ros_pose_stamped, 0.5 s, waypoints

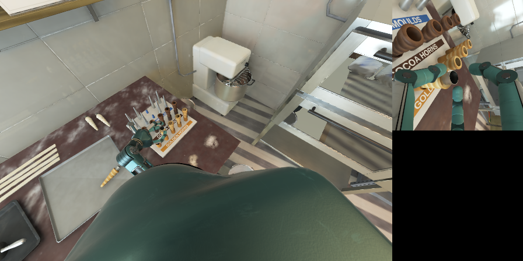R 501 -38 930, 40 -84 -38, -70 -54 46, 42, tips 0 -29 153, 26 15 153, -25 14 153. Base. Camera 89 -32 1534, 44 -24 -86, -48 -88 0
pose: {position: {x: 0.5006, y: -0.0377, z: 0.9298}, orientation: {x: 0.792, y: -0.247, z: 0.378, w: 0.411}}
gripper: {position: 0.0418}
thumb: {thumb_x: 0.0000, thumb_y: -0.0292, thumb_z: 0.1525}
index: {index_x: 0.0255, index_y: 0.0147, index_z: 0.1528}
middle: {middle_x: -0.0251, middle_y: 0.0145, middle_z: 0.1526}
base: {forward: 0.0000, left: 0.0000, turn_left: 0.000}

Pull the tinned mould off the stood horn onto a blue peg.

pose: {position: {x: 0.5035, y: -0.0425, z: 0.9268}, orientation: {x: 0.792, y: -0.247, z: 0.378, w: 0.411}}
gripper: {position: 0.0195}
thumb: {thumb_x: 0.0000, thumb_y: -0.0175, thumb_z: 0.1507}
index: {index_x: 0.0124, index_y: 0.0074, index_z: 0.1500}
middle: {middle_x: -0.0130, middle_y: 0.0071, middle_z: 0.1499}
base: {forward: 0.0000, left: 0.0000, turn_left: 0.001}
